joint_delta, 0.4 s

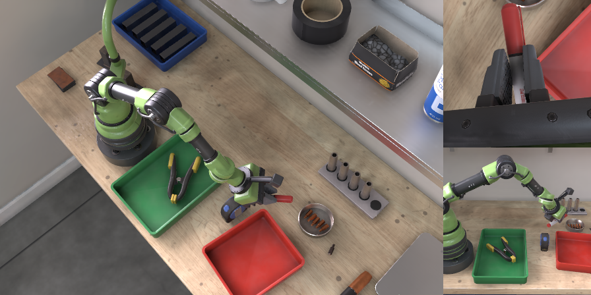R joints 35 59 78 -108 -26 -84, 429 -224 114, 62 -1 -79, -3 -100 -1, 15. Camera 430 -748 1290, -10 49 -87, 100 6 -8

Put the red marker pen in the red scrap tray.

R593634276353518706485
